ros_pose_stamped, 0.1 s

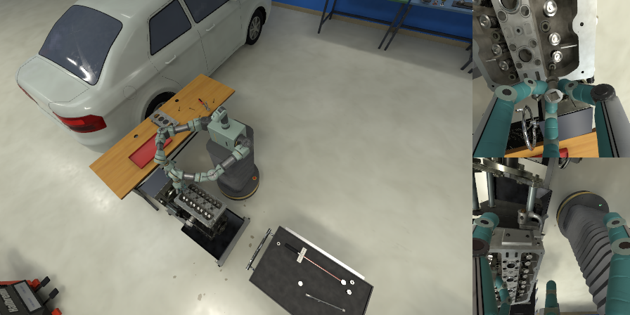R 507 -231 1033, -12 8 -99, -96 25 14, 142, tips 0 -82 146, 71 41 147, -71 41 147. L 607 -85 995, 18 1 -98, 92 35 18, 15, tips 0 19 145, 12 -7 144, -12 -7 144. Base. Camera 748 730 2515, -36 -34 -87, -57 82 -9
right_pose: {position: {x: 0.5074, y: -0.2309, z: 1.0329}, orientation: {x: 0.607, y: -0.791, z: -0.071, w: 0.023}}
right_gripper: {position: 0.1421}
right_thumb: {thumb_x: 0.0000, thumb_y: -0.0823, thumb_z: 0.1464}
right_index: {index_x: 0.0711, index_y: 0.0409, index_z: 0.1471}
right_middle: {middle_x: -0.0712, middle_y: 0.0412, middle_z: 0.1470}
left_pose: {position: {x: 0.6072, y: -0.0849, z: 0.9949}, orientation: {x: 0.569, y: 0.817, z: 0.059, w: 0.072}}
left_gripper: {position: 0.0152}
left_thumb: {thumb_x: 0.0000, thumb_y: 0.0186, thumb_z: 0.1451}
left_index: {index_x: 0.0119, index_y: -0.0070, index_z: 0.1437}
left_middle: {middle_x: -0.0124, middle_y: -0.0073, middle_z: 0.1438}
base: {forward: 0.0000, left: 0.0000, turn_left: 0.000}

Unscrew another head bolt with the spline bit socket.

right_pose: {position: {x: 0.5074, y: -0.2310, z: 1.0329}, orientation: {x: 0.607, y: -0.791, z: -0.071, w: 0.023}}
right_thumb: {thumb_x: 0.0000, thumb_y: -0.0825, thumb_z: 0.1464}
right_index: {index_x: 0.0703, index_y: 0.0405, index_z: 0.1471}
left_pose: {position: {x: 0.6087, y: -0.0855, z: 0.9923}, orientation: {x: 0.569, y: 0.817, z: 0.063, w: 0.073}}
left_gripper: {position: 0.0231}
left_thumb: {thumb_x: 0.0000, thumb_y: -0.0135, thumb_z: 0.1241}
left_index: {index_x: -0.0162, index_y: 0.0159, index_z: 0.1177}
left_middle: {middle_x: 0.0175, middle_y: 0.0147, middle_z: 0.1168}
base: {forward: -0.0001, left: 0.0001, turn_left: 0.000}
